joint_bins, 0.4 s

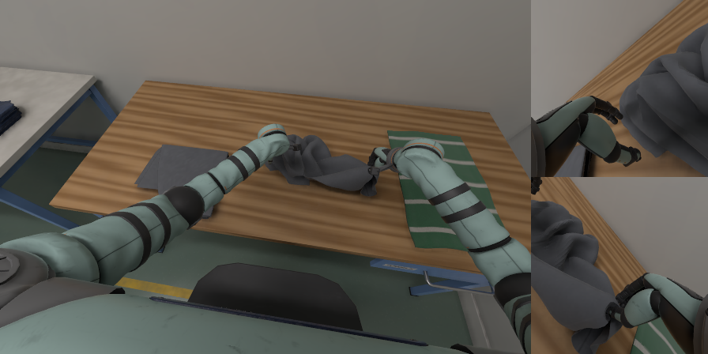R joints 24 41 -25 99 52 -79 53, 509 -264 922, 0 0 -100, 100 8 0, 0, tips 13 36 103, 16 49 105, 3 48 105. L joints 43 3 -33 60 19 -90 94, 569 75 865, -1 0 -100, -91 -42 0, 53, tips 13 -7 105, 18 -73 105, 4 -74 105. Torso joints 356. Base. Head 8 55. Camera 80 9 1474, 54 8 -84, 14 -99 -1

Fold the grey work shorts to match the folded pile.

128 128 128 128 128 128 128 0 128 128 128 128 128 128 128 128 128 140 115 127 89 114 141 150 168 128 128 128 128 129 128 128 129 128 128 128 128 128 128 128
